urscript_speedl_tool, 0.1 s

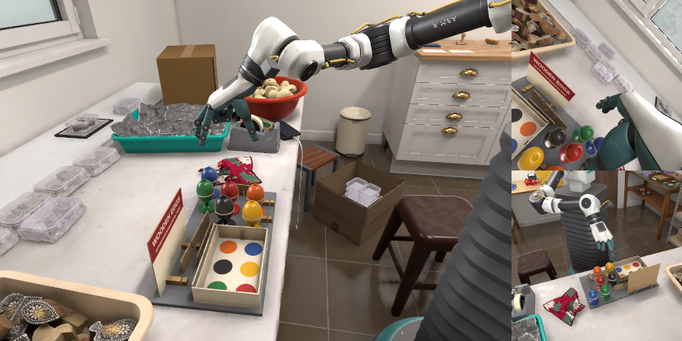R -67 296 628, 0 100 0, -100 0 -6, 96, tips 15 -12 123, 23 105 124, 6 106 125, -10 40 66, -21 39 60. Base. Camera 546, -1 52 85, 100 2 0

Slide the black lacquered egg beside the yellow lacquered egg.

speedl(in_tool([0.036, 0.033, 0.118, -0.05, 0.00, -0.13]), a=5)
rq_move(48)
set_thumb([0.000, 0.042, 0.002])
set_index([0.005, -0.037, 0.003])
set_middle([0.000, -0.032, 0.000])
set_ring([0.000, 0.000, 0.000])
set_little([0.000, 0.000, 0.000])
set_base([0.000, 0.000, 0.00])
